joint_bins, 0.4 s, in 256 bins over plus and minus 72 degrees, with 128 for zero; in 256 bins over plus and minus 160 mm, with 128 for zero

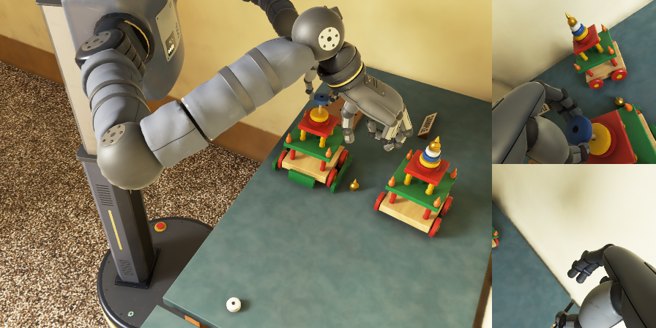R joints 111 65 -84 98 -98 82 -147, 559 -350 536, 0 0 -100, 100 0 0, 48, tips 15 16 124, 23 78 125, 6 79 125, -10 40 66, -21 39 59. L joints 53 40 -66 124 31 -86 63, 489 103 266, 3 0 -100, -99 16 -3, 35, tips 15 -22 124, 23 -71 125, 7 -72 125, -10 -43 56, -22 -41 51. Torso joints 848. Base. Camera 447 -990 1101, -10 69 -71, 99 15 0

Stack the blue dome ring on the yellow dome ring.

128 128 128 128 128 128 128 127 128 128 128 128 128 128 128 128 128 128 128 128 128 128 128 126 128 127 127 126 130 128 52 128 128 128 128 128 128 128 128 128 128 128 128 128 128 128 128 128 128 128
